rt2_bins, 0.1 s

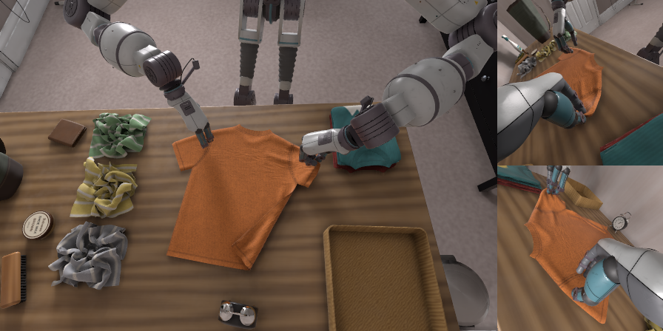R 519 -140 823, -1 -1 -100, 75 66 -1, 36, tips 21 30 153, 30 86 154, 6 86 154. L 561 250 849, -2 9 -100, -9 99 9, 0, tips 21 -50 154, 29 -67 155, 6 -64 154. Base. Camera 964 157 1641, -39 -13 -91, -19 98 -6

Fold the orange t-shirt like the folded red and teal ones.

0 128 128 130 128 128 128 187 128 131 128 128 128 129 128 126 128 128 126 130 129 127 128 255 128 128 128 128 128 128 128 128 128 128 128 128
